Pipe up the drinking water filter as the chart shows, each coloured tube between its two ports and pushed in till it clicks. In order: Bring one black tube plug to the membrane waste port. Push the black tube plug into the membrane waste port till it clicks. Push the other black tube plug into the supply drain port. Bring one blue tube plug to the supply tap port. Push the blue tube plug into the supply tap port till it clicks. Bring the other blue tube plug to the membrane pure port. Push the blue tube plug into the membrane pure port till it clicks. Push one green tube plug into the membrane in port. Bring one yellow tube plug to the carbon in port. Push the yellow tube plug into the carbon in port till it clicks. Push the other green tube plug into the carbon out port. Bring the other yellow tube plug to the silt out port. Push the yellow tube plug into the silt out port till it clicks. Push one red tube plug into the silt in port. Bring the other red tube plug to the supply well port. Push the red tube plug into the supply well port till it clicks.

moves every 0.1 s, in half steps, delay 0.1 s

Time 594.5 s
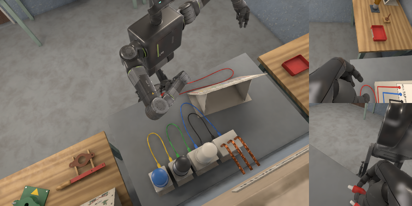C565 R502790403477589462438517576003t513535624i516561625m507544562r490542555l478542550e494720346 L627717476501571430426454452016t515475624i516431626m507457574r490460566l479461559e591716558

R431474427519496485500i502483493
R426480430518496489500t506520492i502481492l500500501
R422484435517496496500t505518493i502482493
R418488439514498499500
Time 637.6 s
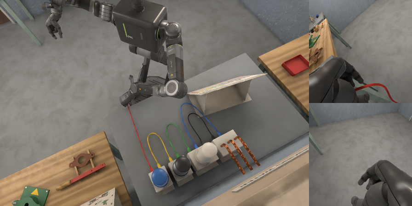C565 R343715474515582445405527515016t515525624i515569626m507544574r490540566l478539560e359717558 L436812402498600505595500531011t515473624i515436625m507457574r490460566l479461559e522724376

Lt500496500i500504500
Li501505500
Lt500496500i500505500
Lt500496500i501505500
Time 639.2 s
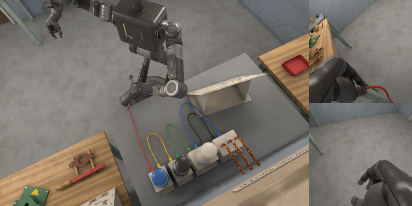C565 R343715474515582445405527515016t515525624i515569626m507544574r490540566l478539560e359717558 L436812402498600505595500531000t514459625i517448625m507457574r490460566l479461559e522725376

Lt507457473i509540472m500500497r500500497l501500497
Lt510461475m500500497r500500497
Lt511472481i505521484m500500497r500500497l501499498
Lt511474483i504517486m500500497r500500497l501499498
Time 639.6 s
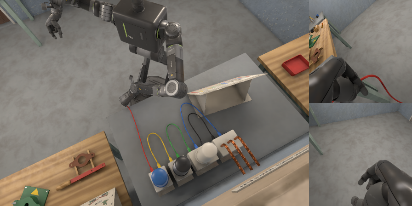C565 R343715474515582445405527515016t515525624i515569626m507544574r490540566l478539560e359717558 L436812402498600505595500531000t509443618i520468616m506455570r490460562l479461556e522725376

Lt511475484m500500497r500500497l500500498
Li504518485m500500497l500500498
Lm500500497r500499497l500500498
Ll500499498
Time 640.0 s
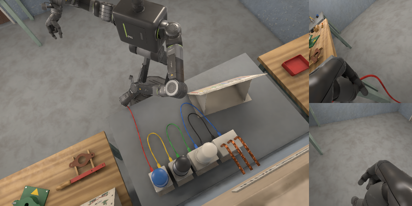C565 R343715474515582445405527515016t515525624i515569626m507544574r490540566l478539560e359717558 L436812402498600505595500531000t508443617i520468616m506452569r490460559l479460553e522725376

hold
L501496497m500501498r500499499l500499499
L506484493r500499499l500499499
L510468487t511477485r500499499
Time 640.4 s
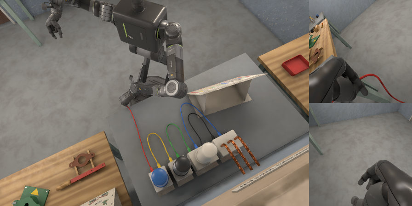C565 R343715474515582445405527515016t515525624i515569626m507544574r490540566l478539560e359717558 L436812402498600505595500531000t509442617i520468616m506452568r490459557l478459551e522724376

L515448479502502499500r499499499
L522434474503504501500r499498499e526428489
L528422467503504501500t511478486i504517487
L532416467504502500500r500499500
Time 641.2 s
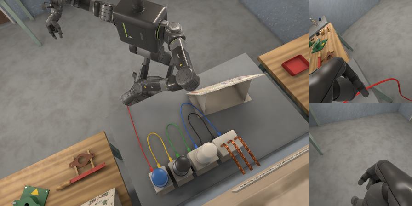C565 R343715474515582445405527515016t515525624i515569626m507544574r490540566l478539560e358717558 L445785391497600508596500528000t509439615i521470615m506450567r490456554l478457549e534699375

L553420465505504502500t504512505i499484509r500499498e588474531
L555422465504504500500t504515505i499483508m500502499r500500501l500500501e592490534
L559426465504504500500m501504501r500501503l501502503e587500538
L564430467506506500500i500490504m501505501r500502505l501502504e579500541
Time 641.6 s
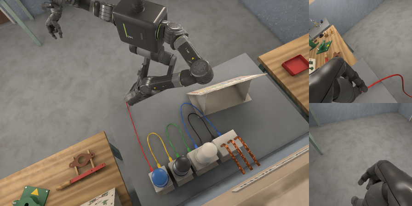C565 R343715474515582445405527515016t515525624i515569626m507544574r490540566l478539560e358717558 L455769384496599511596501526000t509449619i519458622m506451565r490456554l477457549e551693381

L569436468504506500500t504507503m500504501r500502504l501502504
L573436466504508500500t503507503i501492503m500502501r500501503l501501503
L575442467504508498500i501492503l501501502
L579448466504508498500t503506502m500500501r500500501
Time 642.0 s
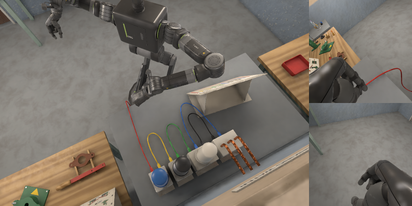C565 R343715474515582445405527515016t515525624i515569626m507544574r490540566l478539560e359717558 L469757378496599514597501522000t509451619i520456623m506456567r490458559l478459554e567693389

L582454469502508499500r500500501
L587458469502508499500i501494502m500500501l500500501
L589464470502510499500
L591470469502510499500
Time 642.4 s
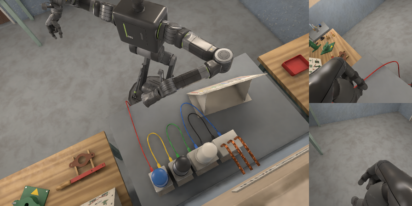C565 R343715474515582445405527515016t515525624i515569626m507544574r490540566l478539560e359717558 L485748372497599515598501517000t509453619i520454624m506456568r490458560l478460555e579697399

L592476471499512498500t502504501
L593480473499512498500i501494502
L593486475499512498500
L597492473497512499500
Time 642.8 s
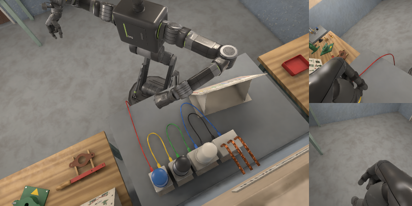C565 R343715474515582445405527515016t515525624i515569626m507544574r490540566l478539560e359717558 L502743367498599515600501510000t509453619i521454624m506456568r490458560l478460555e587701407

L596498476497512499500
L596504476497512497500
L594510477497514497500
L594516477495514498500
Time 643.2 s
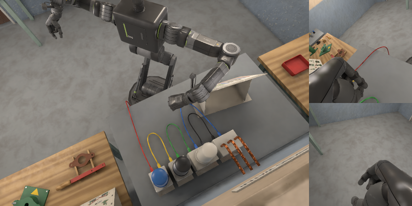C565 R343715474515582445405527515016t515525624i515569626m507544574r490540566l478539560e359717558 L521743363499599512600501502000t510456620i521451625m506456568r490458560l478460555e591704414

L593522479496514500500
L591526480496514500500t502494498i502505498
L588536482495514498500t504479490i505521489
L585544480493512499500t505474487i505524485m500500497r500499497l500499498e505512511
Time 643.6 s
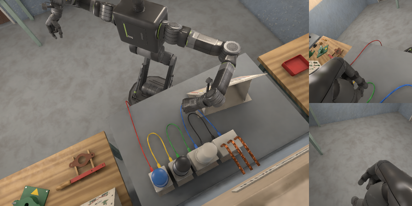C565 R343715474515582445405527515016t515525624i515569626m507544574r490540566l478539560e359717558 L540748359500600509600501492000t510454619i522454624m506456568r490458560l478460555e594707418

L578554483493512499500t503486493i504513492l501499498e503512507
L571564484494512500500t503499501i504495503m500500497l501499498
L561572486496512500500t502509505i502484509m500500497r500499498l500499498
L553580487496510500500t502512506i502483508r500499498
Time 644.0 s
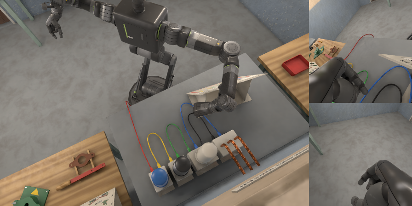C565 R343715474515582445405527515016t515525624i515569626m507544574r490540566l478539560e358718558 L555759356500600505599501484000t508446616i520463619m506455566r490457558l479459553e594708420

L543586489496510500500m500500499r499500500
L539588489496508500500t501505502i500495501m500501502r500501502l501501501
L531586492496508500500i500497501m500501503l501501502
L527580493496506500500t503486494i500514492m500501503r500501503l501501503e483492470
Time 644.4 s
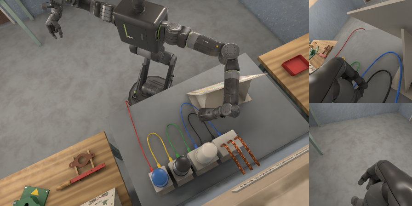C565 R343715474515582445405527515016t515525624i515569626m507544574r490540566l478539560e358718558 L564775353500600502598501478000t510456621i522452625m506456565r490458558l478459552e593708417

L519564494497506499500t505472484i506526482m500500501r500501501l500501501
L511544495497504499500t507469481i511530478m500499498r500499498l500499498
L506526498t506483491i508512492m500500497r500499497l500499498
Lt504497499i501496503m500500498l500499498
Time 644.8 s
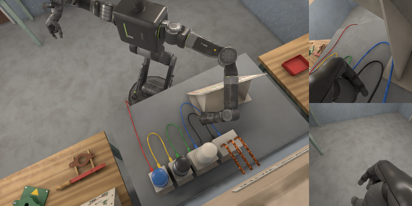C565 R343715473515582445405527515016t515525624i515569626m507544574r490540566l478539560e359717558 L567787352500600501597500475000t508442614i521472612m506454565r490458558l478459552e589707411

Lt502524509i500472515m500503509r500502508l501502507
Lt501521508i501475513r500502509
Lt500523507l500502507
Lt502517503
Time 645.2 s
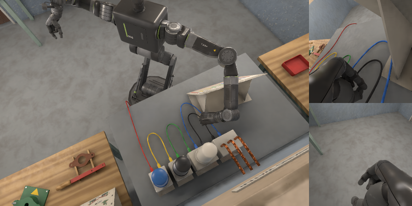C565 R343715474515582445405527515016t515525624i515569626m507544574r490540566l478539560e359717558 L568788353500600500597500475000t509460622i520448626m506457573r490460565l479461558e589707411

L497498497t502509500i500499500
L495498498t502504500i498502499
Lt502505500
Lt503488496i501517493m500500499r500500499l501500498
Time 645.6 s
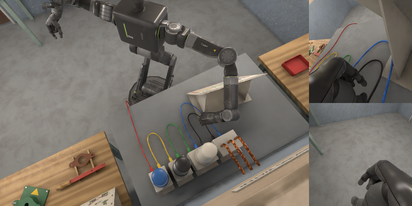C565 R343715474515582445405527515016t515525624i515569626m507544574r490540566l478539560e359717558 L567788352500600500597500475005t511471623i520446626m506457574r490459566l478461560e589707411

Lt505471489i505531483m500500497r500500497l501500497
Lt507461481i503536474
Lt505473487i503521485m500500497r500500497l501500497
Lt506490496i505509494m500500497r500500497
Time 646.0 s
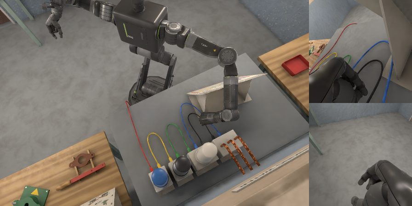C565 R343715474515582445405527515016t515525624i515569626m507544574r490540566l478539560e359717558 L567788352500600500597500475000t511449615i521473613m506457571r490459563l479461557e589707411

Lt504504503i501494505m500500497r500500497l501499497
Lt503511505i500488508m500500497r500500497
Lt502517507i499482510m500500497r500500497l500500498
Lt502519507i500481510m500500497l500500498
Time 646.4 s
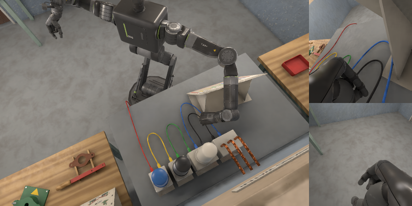C565 R343715474515582445405527515016t515525624i515569626m507544574r490540566l478539560e359717558 L567788352500600500597500475000t511452617i519469616m506457568r490460560l480460554e589707411

Lt502516506m500500497r499499498l500499499
Lm500499499r499498500l500499500
Lt502500500i500501500m500499501r500499501l500499501
Lt503480493i503520490m500500503r500500502l500500502
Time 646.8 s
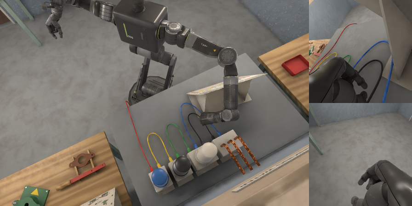C565 R343715474515582445405527515016t515525624i515569626m507544574r490540566l478539560e359717558 L567788352500600500597500475000t512469623i521452625m506456565r490459558l479460553e589707411

Lt506466483i506533477m500500501r500499500l500500501
Lt501506502i499492503m500501505r500501504l500501503
L494496500t503505503i499480504m500500506l500501503
L480488504502496499500t503517505i497466508m500500506r500501503
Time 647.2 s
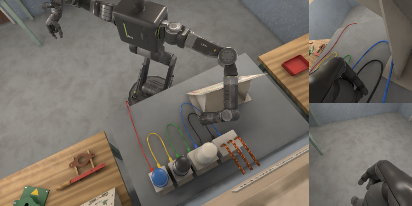C565 R343715474515582445405527515016t515525624i515569626m507544574r490540566l478539560e359717558 L567788352500600500597500475000t509458619i519464619m506457569r490459561l478460555e589707411

L462478507504492498500t504517503i499473504m500500504r500500502l500500502
L442466511506488500500t502510501i500486501m500500502r500500502
L426458515506486500500i499494500r500500502l500500502
L412454518508484499500r500500502
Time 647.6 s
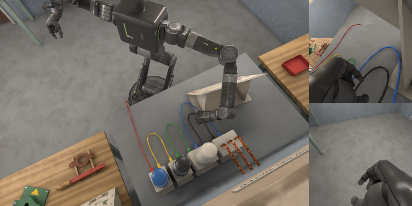C565 R343715474515582445405527515016t515525624i515569626m507544574r490540566l478539560e359717558 L559783354500600503598500480016t513475624i518432626m506457574r490460564l478460558e591707413

L403458522508484499500t501500500l501500501
L398464524506484500500t501499500i499500500
L397472527506484500500i499501500
L395480528506484500500
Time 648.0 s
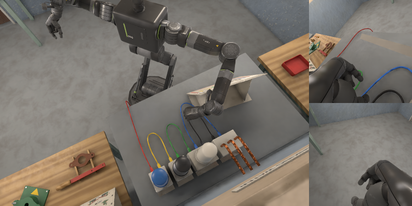C565 R343715474515582445405527515016t515525624i515569626m507544574r490540566l478539560e359717558 L541776359501600507600500491017t514476624i516430626m506457574r490460566l479461559e593707417

L394486530504484500500t501499501i499501500
L394492530505484502500t501499500
L393498529505486502500
L393504529504486500500
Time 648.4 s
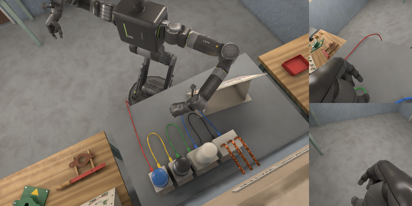C565 R343715474515582445405527515016t515525624i515569626m507544574r490540566l478539560e359717558 L521773366500599511600500501016t515475624i515431626m506457574r490460566l479461559e592706415

L394508526503486501500
L394510526503486501500
L393514524503488503500e459494443
L394518522503488501500e450490436
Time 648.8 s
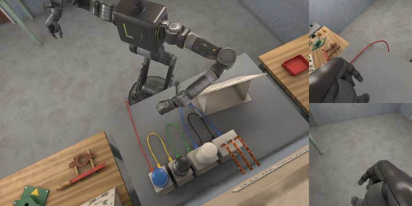C565 R343715474515582445405527515016t515525624i515569626m507544574r490540566l478539560e359717558 L500775371499599513600500510015t515474624i515431626m506457574r490460566l479461559e587706407

L394522520503488501500e440490434
L395524519503488501500e432494433
L395524517503488503500
L396526514505488502500
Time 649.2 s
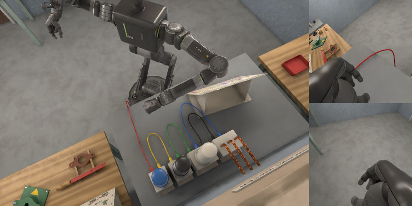C565 R343715474515582445405527515016t515525624i515569626m507544574r490540566l478539560e359717558 L480779376498599515598500517015t515474624i515431626m506457574r490460566l479461559e576704395

L395530513505488502500
L397530512503488501500
L399532511503488501500e402512451
L404528509503488503500e406516461
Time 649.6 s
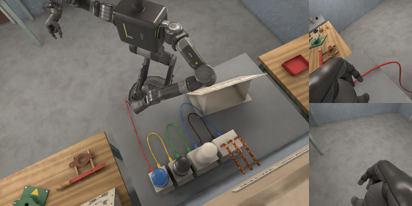C565 R343715474515582445405527515016t515525624i515569626m507544574r490540566l478539560e359717558 L460785379496598518597500525015t515474624i515431626m506457574r490460566l479461559e558705383

L416526506503490503500
L434520503503492501500
L455516501501494502500
L478508500
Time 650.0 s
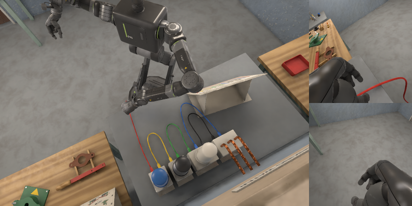C565 R343715474515582445405527515016t515525624i515569626m507544574r490540566l478539560e358717558 L444790380494598520595499530015t515474624i515431626m506457574r490460566l479461559e542709377

hold
hold
L502498499500500500500
hold
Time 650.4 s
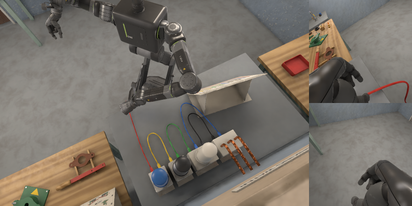C565 R343715474515582445405527515016t515525624i515569626m507544574r490540566l478539560e359717558 L442791381493598520595500531015t515474624i515431626m506457574r490460566l479461559e539710376

hold
L499512507500502500500
L496530517500506500500
L494546526500510500500
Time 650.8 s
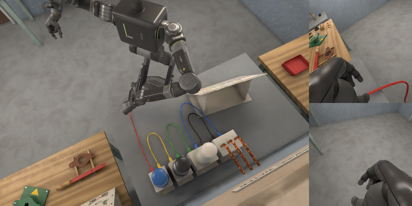C565 R343715474515582445405527515016t515525624i515569626m507544574r490540566l478539560e359717558 L442792381494598520595500531015t515474624i515431626m506457574r490460566l479461559e539711376

L492548529500510500500
L495544524500508500500
L495538515
L499528507
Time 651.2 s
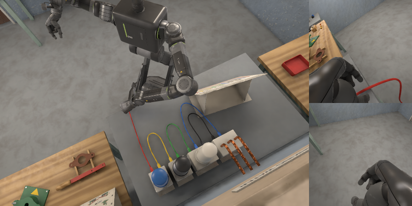C565 R343715474515582445405527515016t515525624i515569626m507544574r490540566l478539560e359717558 L440801387495598520597500525015t515474624i515431626m506457574r490460566l479461559e535717376

L499520503
L500510500
L502506499
hold
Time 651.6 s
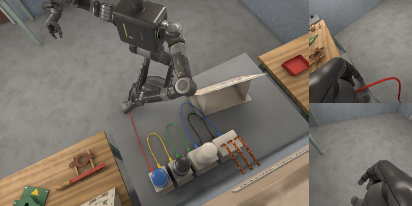C565 R343715474515582445405527515016t515525624i515569626m507544574r490540566l478539560e359717558 L440804387495598520597500525016t515475624i515432625m506457574r490460566l479461559e534720376

Li500501500
Lt500496500i500505500
hold
Li500506500
Lt500496500i500507499
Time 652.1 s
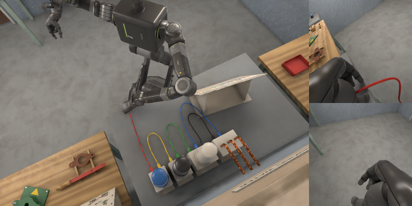C565 R343715474515582445405527515016t515525624i515569626m507544574r490540566l478539560e359717558 L439804387495598520597500525013t515473624i515434626m506457574r490460566l479461559e534720376

Lt500496500i501507499
Li501507499
Lt500497500i501504500
Lt499497500i500503500
